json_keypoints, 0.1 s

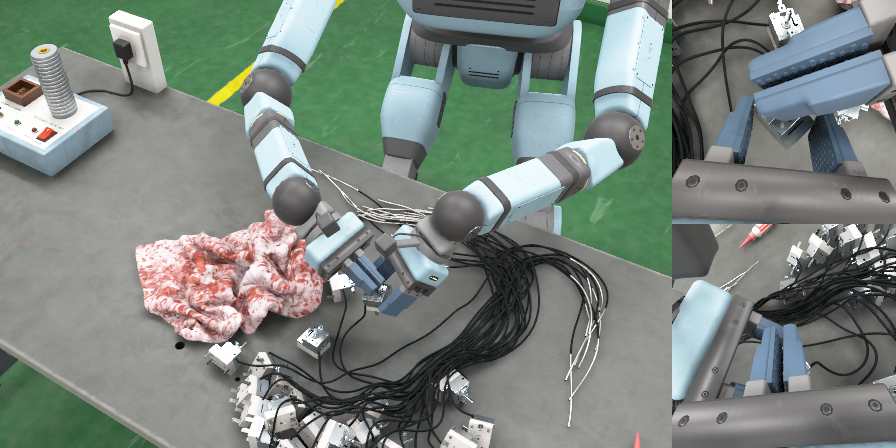R 816 -70 129, 45 80 -41, 81 -55 -20, 5. L 796 -57 86, 38 -57 -73, -81 -59 4, 53. Camera 1585 116 1041, -68 -21 -70, -26 97 -4
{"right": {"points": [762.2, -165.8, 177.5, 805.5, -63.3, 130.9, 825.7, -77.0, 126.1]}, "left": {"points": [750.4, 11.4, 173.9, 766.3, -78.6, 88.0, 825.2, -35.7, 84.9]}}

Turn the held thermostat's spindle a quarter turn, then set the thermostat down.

{"right": {"points": [755.1, -159.9, 179.2, 809.3, -64.2, 130.1, 824.4, -76.8, 126.4]}, "left": {"points": [749.7, 11.0, 174.4, 769.4, -76.1, 88.2, 820.3, -39.0, 85.4]}}
